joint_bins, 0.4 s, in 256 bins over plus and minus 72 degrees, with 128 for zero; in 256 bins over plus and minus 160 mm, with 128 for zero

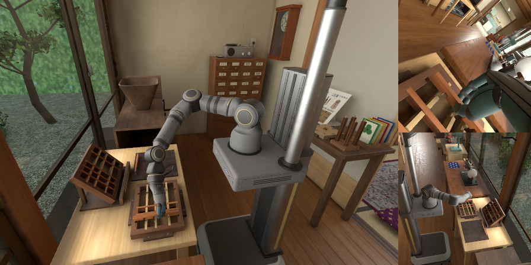R joints 46 84 63 103 -51 34 -68, 445 158 56, 9 6 -99, -8 100 5, 6, tips 13 29 104, 18 48 106, 4 47 105. Torso joints 568. Base. Camera 424 675 649, -20 -87 -45, -98 21 2

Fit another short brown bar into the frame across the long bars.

128 128 128 128 128 128 128 13 128 128 128 128 128 128 128 128 128 128 128 128 128
